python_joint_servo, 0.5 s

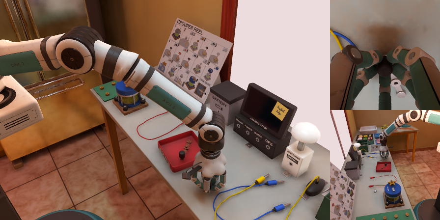R joints 53 71 58 0 51 -85, 472 -554 29, 0 -1 -100, 85 53 0, 19, tips 0 -19 146, 17 -6 147, 10 14 147, -10 14 147, -17 -5 147. Torso joints 804. Camera -23 -933 810, 52 61 -60, 73 -68 -5
arm.servo_j([0.930, 1.233, 1.004, -0.005, 0.898, -1.483])
arm.gripper.move(0.019)
arm.move_thumb(0.000, -0.019, 0.146)
arm.move_index(0.017, -0.006, 0.147)
arm.move_middle(0.010, 0.014, 0.147)
arm.move_ring(-0.010, 0.014, 0.147)
arm.move_little(-0.017, -0.005, 0.147)
torso.move(0.804)

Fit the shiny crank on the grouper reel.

arm.servo_j([0.927, 1.180, 1.052, 0.000, 0.904, -1.488])
arm.gripper.move(0.022)
arm.move_thumb(0.000, 0.011, 0.125)
arm.move_index(-0.024, 0.008, 0.111)
arm.move_middle(-0.014, -0.020, 0.113)
arm.move_ring(0.015, -0.020, 0.110)
arm.move_little(0.023, 0.007, 0.111)
